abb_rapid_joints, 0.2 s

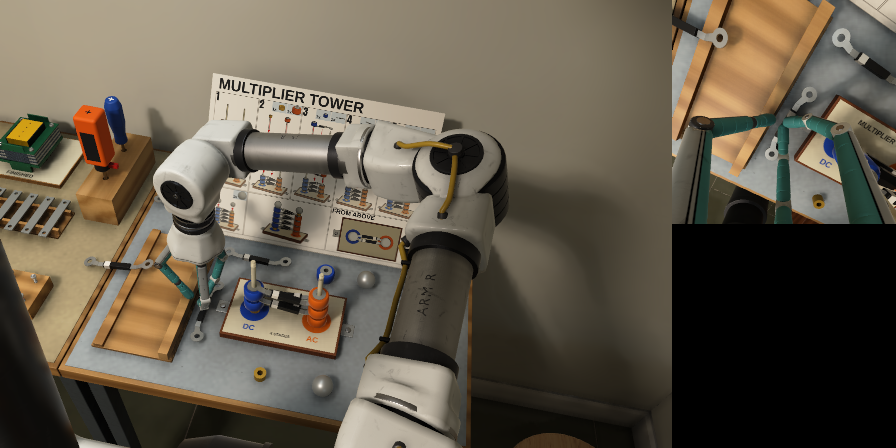R joints 109 13 -111 96 -79 69 -11, 465 91 33, 2 4 -100, 0 -100 -4, 7, tips 0 -19 196, 6 2 200, -5 2 200. Torso joints 269. Base. Camera -75 -163 870, 67 5 -74, 17 -98 9
MoveAbsJ [109.2,13.0,-110.8,95.6,-79.2,68.8,-11.2], vmax, fine, tool0;
g_MoveTo 7.0;
Set_thumb [0.0,-19.0,195.7];
Set_index [5.6,2.1,200.0];
Set_middle [-4.6,1.6,200.1];
Set_torso [269.0];
Set_base [0.0,0.0,0.0];

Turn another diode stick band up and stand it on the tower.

MoveAbsJ [108.3,11.5,-112.5,94.2,-80.3,69.4,-10.7], vmax, fine, tool0;
g_MoveTo 8.0;
Set_thumb [0.0,-14.0,196.7];
Set_index [-7.4,-4.9,194.0];
Set_middle [9.4,-5.4,194.1];
Set_torso [267.8];
Set_base [0.1,0.1,0.0];
